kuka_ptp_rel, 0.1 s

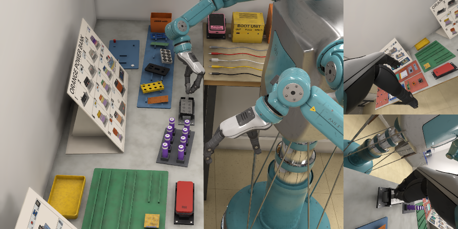R joints 41 55 -55 105 103 -68 -108, 374 -180 887, 26 30 -92, -66 75 6, 0, tips 15 41 125, 21 50 125, 4 49 125. L joints 10 83 27 124 82 -89 31, 393 409 1180, 0 0 -100, -100 0 0, 96, tips 15 12 123, 21 -106 124, 4 -106 125. Torso joints 351. Base. Camera 664 1145 1997, -12 -73 -67, -99 16 1

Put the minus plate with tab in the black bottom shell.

L: PTP_REL {A1 -0.01, A2 0.05, A3 -0.05, A4 -0.04, A5 0.01, A6 0.07, A7 0.00}
